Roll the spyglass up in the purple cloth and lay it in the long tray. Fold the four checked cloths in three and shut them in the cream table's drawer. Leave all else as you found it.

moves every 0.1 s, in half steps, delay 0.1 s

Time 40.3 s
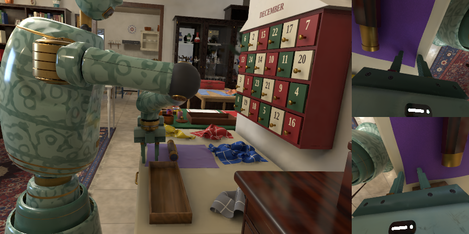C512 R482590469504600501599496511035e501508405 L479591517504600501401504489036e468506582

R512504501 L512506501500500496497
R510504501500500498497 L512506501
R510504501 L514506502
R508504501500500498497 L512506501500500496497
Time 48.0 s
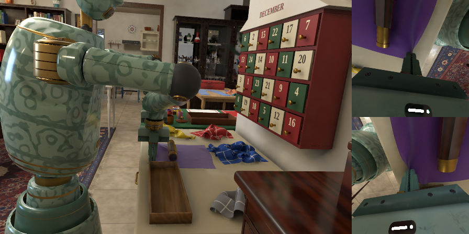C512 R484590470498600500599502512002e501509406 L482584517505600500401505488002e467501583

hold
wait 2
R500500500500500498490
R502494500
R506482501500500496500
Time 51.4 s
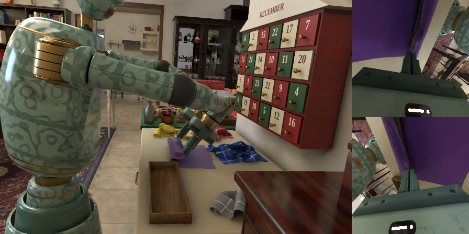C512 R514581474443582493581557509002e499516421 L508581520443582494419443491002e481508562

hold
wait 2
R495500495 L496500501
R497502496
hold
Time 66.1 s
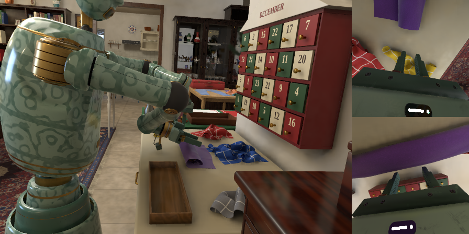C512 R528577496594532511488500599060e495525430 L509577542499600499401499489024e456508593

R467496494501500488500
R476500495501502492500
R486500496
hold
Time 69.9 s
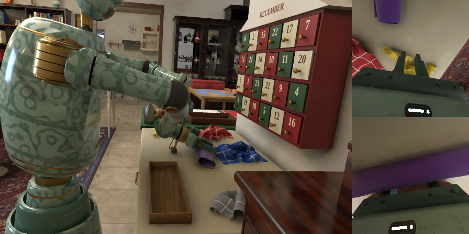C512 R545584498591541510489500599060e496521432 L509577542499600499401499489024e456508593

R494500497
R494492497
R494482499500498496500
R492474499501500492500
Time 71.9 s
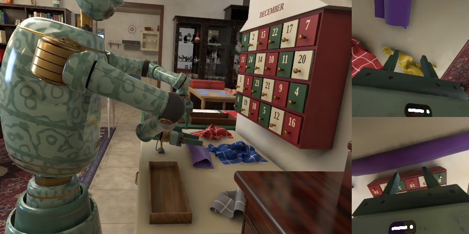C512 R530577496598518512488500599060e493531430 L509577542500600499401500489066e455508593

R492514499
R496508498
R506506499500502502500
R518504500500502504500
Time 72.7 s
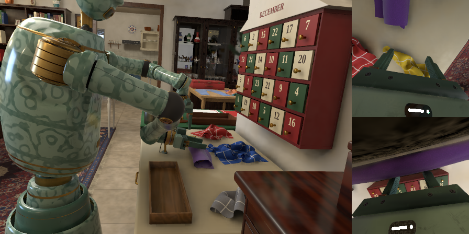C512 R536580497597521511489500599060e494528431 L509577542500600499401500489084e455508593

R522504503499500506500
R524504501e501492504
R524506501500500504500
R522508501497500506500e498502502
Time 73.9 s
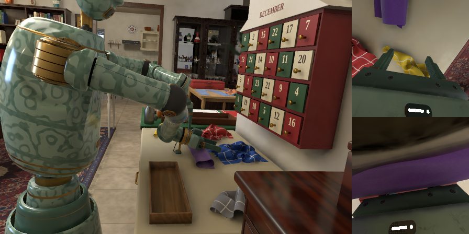C512 R550582498595530511488500599060e495524432 L509577542500600499401500489084e455508593

hold
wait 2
R494494497
R494486497
R494474497
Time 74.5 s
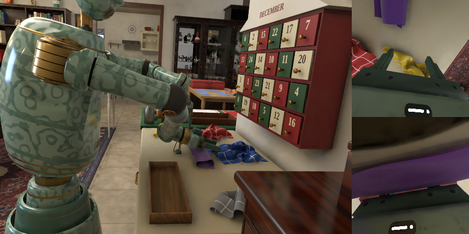C512 R550581498595530511488500599060e495523431 L509577542500600499401500489084e455508593

R492466497
R486464498500500502500
R480470496500500504500
R467476494499502506500e504482499
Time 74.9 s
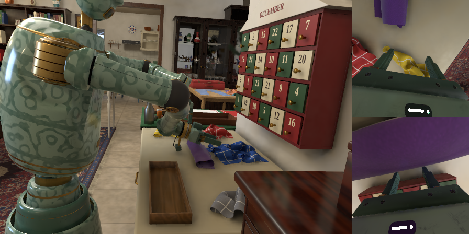C512 R548574498594531512488500599060e497519429 L509577542500600499401500489084e455508593

R457482493499502508500
R450492494497500508500
R453500492499500508500
R453508492499502508500
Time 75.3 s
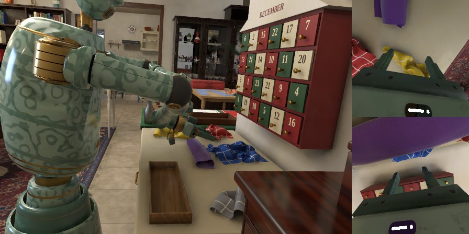C512 R540571497593536511488500599060e497518427 L509577542500600499401500489084e455508593

R455508492499502508500
R464508496
R476506495500500504500
R484504498
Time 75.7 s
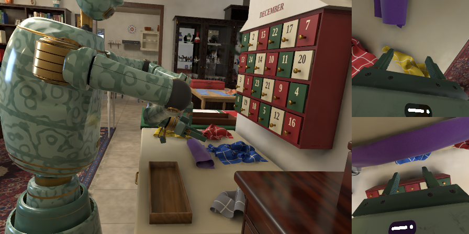C512 R533572496591540511488500599060e497521426 L509577542500600499401500489084e455508593

hold
hold
hold
R496500498502504502518
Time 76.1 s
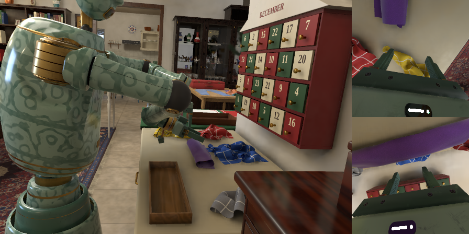C512 R532573496591541511488500599060e497521427 L509577542500600499401500489084e455508593

R495498495505506505500
R493496495511510509500
R491496495514514514500e502492496
R491494495518516516500
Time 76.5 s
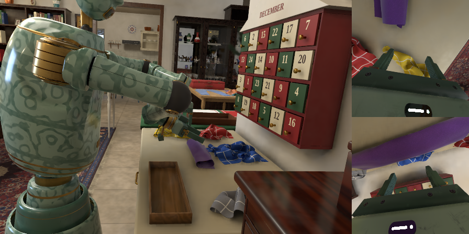C512 R531572496588546508495492600078e497521426 L509577542500600499401500489084e455508593

R490494497520516517500
R490496497520516519500
R490496497518516518500
R490496497518516518500
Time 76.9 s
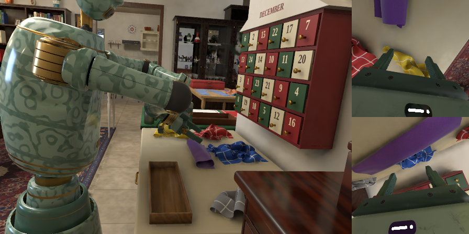C512 R530571495583556505508478597078e497521424 L509577542500600499401500489084e455508593

R490498497520518517500
R490498497520518517500
R490498497518516516500
R490498497518516518500
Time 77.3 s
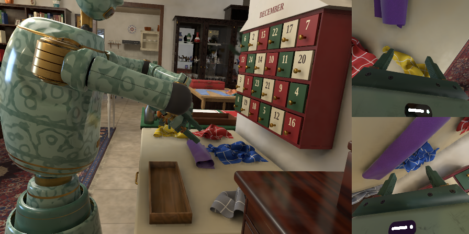C512 R529570495576565504523466591078e497522423 L509577542500600499401500489084e455508593

R492500499520516519500
R492500499520516517500
R492502499518516516500
R492502499518518518500
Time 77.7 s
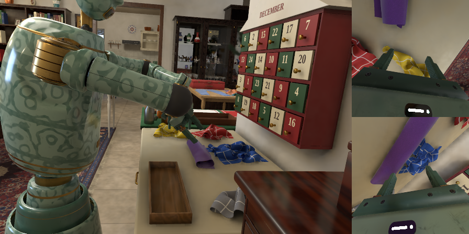C512 R528570495568573506538458582078e498523421 L509577542500600499401500489084e455508593

R492502499518518516500
R492504497514520516500
R492504497512524516500
R492504499510524515500e499500510
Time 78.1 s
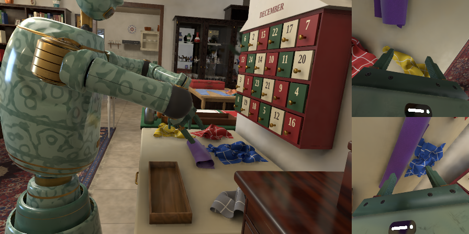C512 R528571495560580505555454570078e497524420 L509577542500600499401500489084e455508593

R492504499510524515500
R494504499510524515500
R494506499512524516500
R494508499512524516500
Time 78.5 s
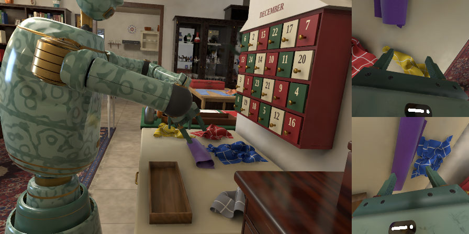C512 R527572495551586502571456555078e497523422 L509577542500600499401500489084e455508593

R494508499510524515500
R494508499510524515500
R494508499510524515500
R494508499510524515500
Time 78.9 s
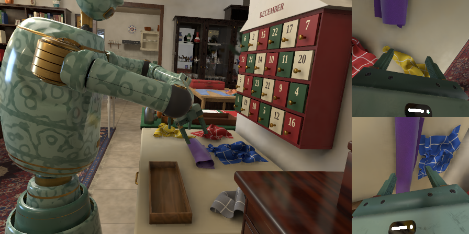C512 R527573495543590501583461540078e497524422 L509577542500600499401500489084e455508593

R494508501510524515500
R496510501512524514500
R496512501512524514500
R496512500508520513500
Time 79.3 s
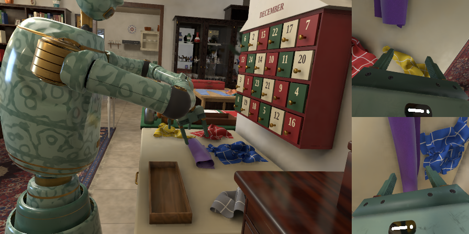C512 R527576496532595502593469519078e497525423 L509577542500600499401500489084e455508593

R496510500507516511500
R498514500
R500520498502504502500
R500526498
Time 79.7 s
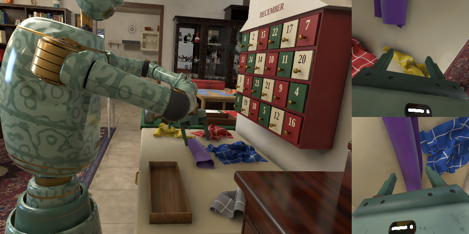C512 R528579496527596503596473511078e496527423 L509577542500600499401500489084e455508593

R500528500
R502528500
R500528498
R500522498
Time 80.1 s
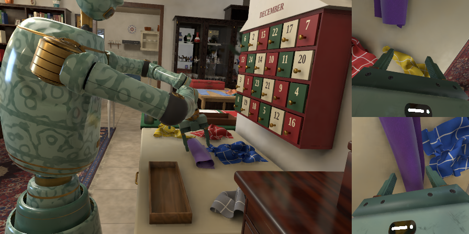C512 R529585496526596503596473511078e495530424 L509577542500600499401500489084e455508593

R498514498
R496506500
R496502500
hold
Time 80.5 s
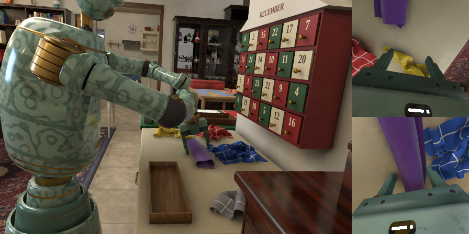C512 R529587496527596503596473511078e494531424 L509577542500600499401500489084e455508593

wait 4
R496498500
hold
hold
hold
R496498498500500500460
R496498498500500500460
R496500498500500498460
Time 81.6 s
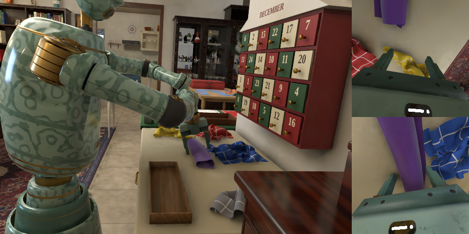C512 R529587496527596503596473511058e494531424 L509577542500600499401500489084e455508593

R494500499500500500490
R496500498500500500490
R496500498500500500490
R496500498500500500490
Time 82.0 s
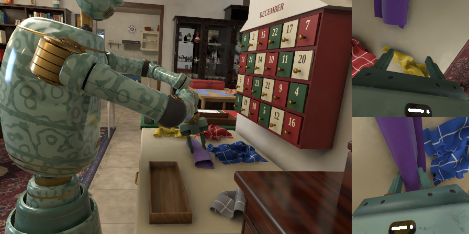C512 R529587496527596503596473511041e494531424 L509577542500600499401500489084e455508593

hold
hold
R492500499500500502500
R490498499499500506500
R484496498499500512500
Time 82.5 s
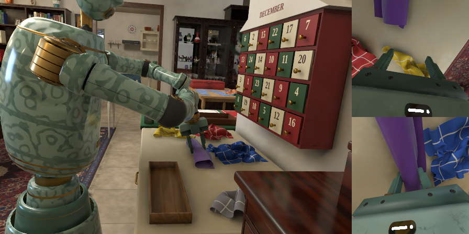C512 R529587496525597503596475511039e494531424 L509577542500600499401500489084e455508593

R480494498498500518490
R476490497497500522490
R476492497497500522490
R476494497497500522500
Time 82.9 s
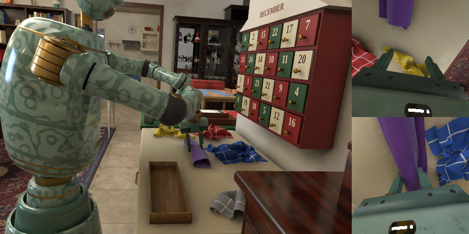C512 R525586496510599501599490512039e494530426 L509577542500600499401500489084e455508593

R474496497497500524500
R474496497497500522500
R474496499497500522500
R474496499497500522500
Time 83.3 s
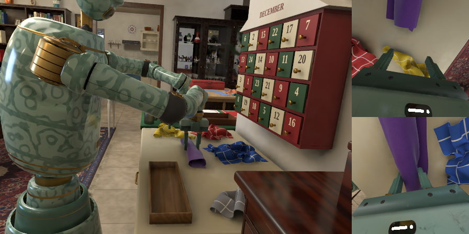C512 R520585496494600500599506512039e494529428 L509577542500600499401500489084e455508593

R474496497495500524500
R474496495495500522500
R474496497497500522500
R474496497497502522500
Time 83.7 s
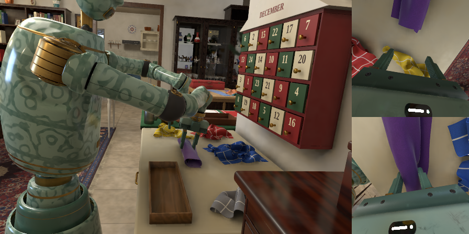C512 R517585496479598497597521512039e494528431 L509577542500600499401500489084e455508593

R474496495497502522500
R472496495497500522500
R472498495497500524500
R472500495497500524500
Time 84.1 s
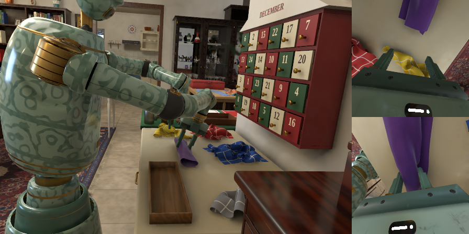C512 R512585495460592495591540510039e492528435 L509577542500600499401500489084e455508593

R472500495497500522500
R473500493498500520500
R473500493496500520500
R475500491496500516500
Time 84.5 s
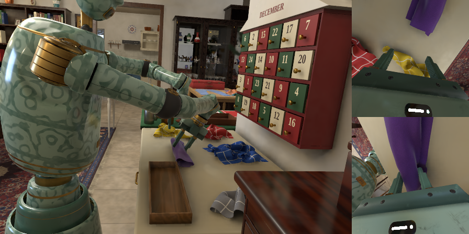C512 R508585495446584494583554509039e490528441 L509577542500600499401500489084e455508593

R479500491499500510500
R483498490
hold
hold
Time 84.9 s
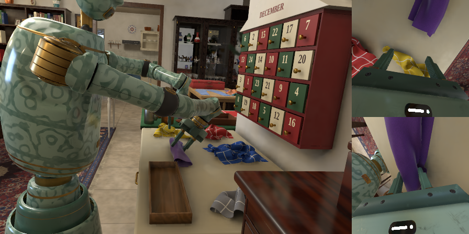C512 R506585495442581493581558509039e488528444 L509577542500600499401500489084e455508593

hold
R489496491500500498519
R489496493501500494500
R491500489
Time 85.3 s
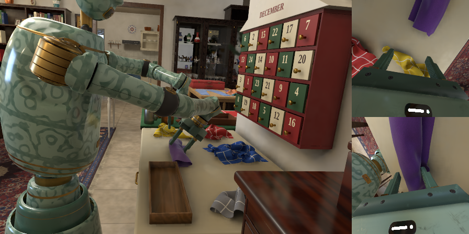C512 R506585496443582493582557510057e489528442 L509577542500600499401500489084e455508593

R493498491501500494500
hold
hold
hold
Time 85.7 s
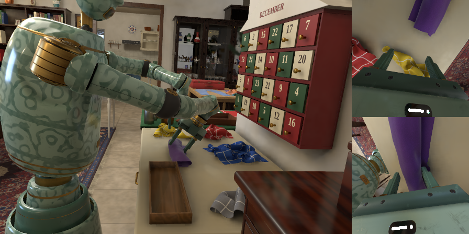C512 R506585495445583493583555510057e490529440 L509577542500600499401500489084e455508593

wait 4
R493498493
hold
hold
hold
R493500495501500494519
R495500495501500488500
R497500496503502478500
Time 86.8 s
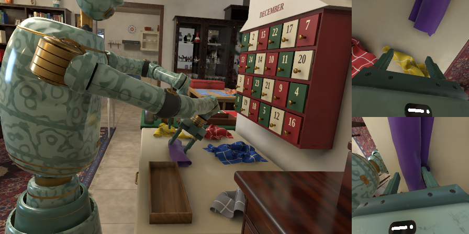C512 R506585495447585493584553510057e491529439 L509577542500600499401500489084e455508593

R496498498503502472500
R498498500506500470500
R498498500506500470500
R498498500505500476500
